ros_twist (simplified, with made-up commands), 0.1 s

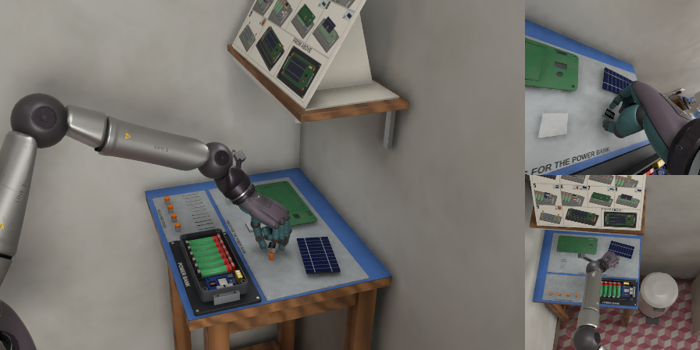R 675 -56 16, 3 -3 -100, 67 -74 4, 14, tips 15 26 125, 15 68 126, 6 43 74, -10 40 66, -22 39 60. Base. Camera -9 -928 771, 53 71 -47, 80 -60 0

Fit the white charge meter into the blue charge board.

twist: {linear: {x: 0.000, y: 0.000, z: 0.000}, angular: {x: 0.00, y: 0.00, z: 0.00}}
gripper: {position: 0.011}
thumb: {thumb_x: 0.007, thumb_y: 0.041, thumb_z: 0.000}
index: {index_x: 0.001, index_y: -0.035, index_z: 0.000}
middle: {middle_x: 0.000, middle_y: 0.000, middle_z: 0.000}
ring: {ring_x: 0.000, ring_y: 0.000, ring_z: 0.000}
little: {little_x: 0.000, little_y: 0.000, little_z: 0.000}
cmd_vel: {linear: {x: 0.000, y: 0.000}, angular: {z: 0.00}}
